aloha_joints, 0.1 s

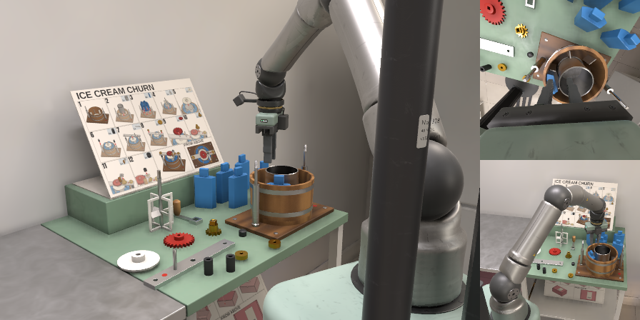R joints 16 39 9 85 -7 56 -49, 622 -101 185, 1 0 -100, 70 -71 1, 27. Torso joints 574. Base. Camera -409 505 512, 86 -43 -27, -45 -89 -1
[0.279, 0.682, 0.161, 1.483, -0.125, 0.973, -0.861, 0.24, 0.574, 0.000, 0.000, 0.000]

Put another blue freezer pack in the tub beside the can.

[0.223, 0.798, 0.119, 1.256, -0.080, 1.061, -0.678, 0.34, 0.574, 0.000, 0.000, 0.000]
